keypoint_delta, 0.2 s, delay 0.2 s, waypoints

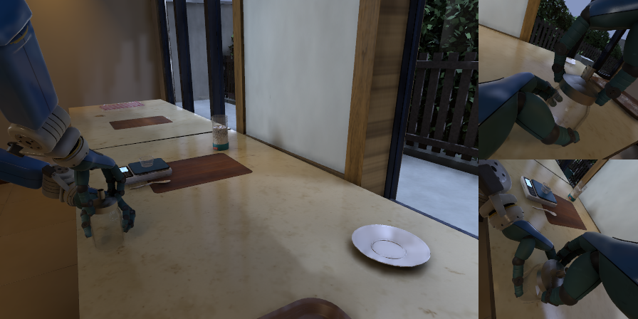R -309 301 614, 1 100 1, 39 -1 92, 50, tips 10 9 124, 22 74 125, 5 75 126. L -307 366 611, 37 41 -84, -91 0 -40, 59, tips 17 -7 125, 21 -80 125, 4 -82 125. Base. Camera 411, -1 33 94, 100 3 0

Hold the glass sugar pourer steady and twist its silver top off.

R502501497550499514443500482t506545488i498469490m500481494 L500500503514500506487500494t500455488i499530493m500517496 B500500500
